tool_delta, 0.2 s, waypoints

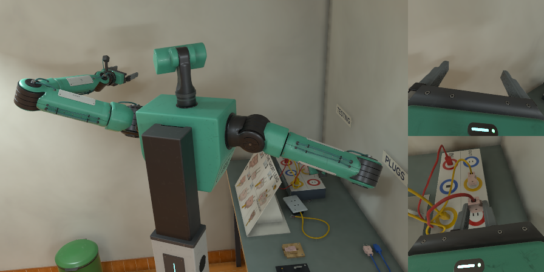R 471 1033 1737, -2 61 79, 99 -7 8, 27. L -422 529 1944, 41 7 91, 88 22 -41, 110. Base. Camera 1165, -3 42 91, 100 7 0

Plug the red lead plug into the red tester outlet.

R490494511503501508473 L500500500500500500500 B500500500
